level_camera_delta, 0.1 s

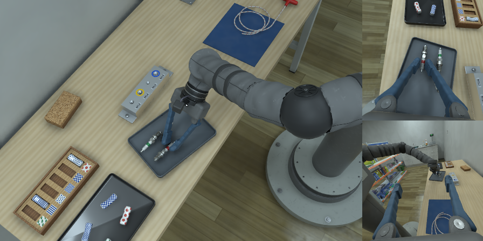R 258 680 925, -37 16 -91, -92 4 38, 124. L -79 961 463, -43 77 -48, -74 1 67, 14. Camera 990, -5 87 49, 100 5 0

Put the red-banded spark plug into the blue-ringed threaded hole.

R500500500 L493503487500500500500
